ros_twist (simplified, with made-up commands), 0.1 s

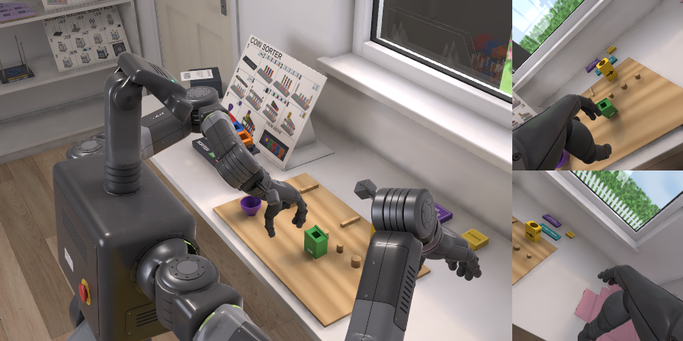R 419 -397 273, 0 0 -100, 100 0 0, 96, tips 15 -12 123, 21 106 124, 4 106 125, -13 107 122, -28 104 102. L 405 16 119, 0 0 -100, -100 0 0, 54, tips 15 -12 125, 24 -81 125, 6 -81 125, -10 -40 66, -22 -39 60. Base. Camera -201 -881 985, 43 72 -55, 85 -53 -3

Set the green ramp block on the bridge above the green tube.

right_twist: {linear: {x: 0.000, y: 0.000, z: 0.000}, angular: {x: 0.00, y: 0.00, z: 0.00}}
right_gripper: {position: 0.096}
right_thumb: {thumb_x: 0.000, thumb_y: 0.000, thumb_z: 0.000}
right_index: {index_x: 0.000, index_y: 0.000, index_z: 0.000}
right_middle: {middle_x: 0.000, middle_y: 0.000, middle_z: 0.000}
right_ring: {ring_x: 0.000, ring_y: 0.000, ring_z: 0.000}
right_little: {little_x: 0.000, little_y: 0.000, little_z: 0.000}
left_twist: {linear: {x: -0.003, y: -0.009, z: -0.054}, angular: {x: 0.00, y: 0.00, z: 0.00}}
left_gripper: {position: 0.054}
left_thumb: {thumb_x: 0.000, thumb_y: 0.000, thumb_z: 0.000}
left_index: {index_x: 0.000, index_y: 0.000, index_z: 0.000}
left_middle: {middle_x: 0.000, middle_y: 0.000, middle_z: 0.000}
left_ring: {ring_x: 0.000, ring_y: 0.000, ring_z: 0.000}
left_little: {little_x: 0.000, little_y: 0.000, little_z: 0.000}
cmd_vel: {linear: {x: 0.000, y: 0.000}, angular: {z: 0.00}}
